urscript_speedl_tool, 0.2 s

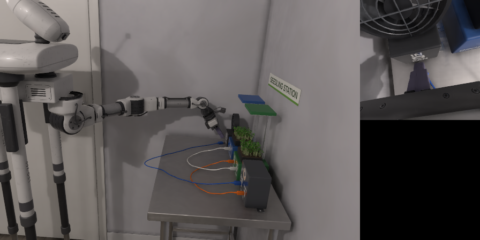R 267 561 1447, 58 82 -2, -4 0 -100, 0. Camera 612, 2 32 95, 100 -5 0

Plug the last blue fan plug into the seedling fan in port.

speedl(in_tool([0.035, -0.002, 0.025, 0.00, 0.00, 0.00]), a=5)
rq_move(255)
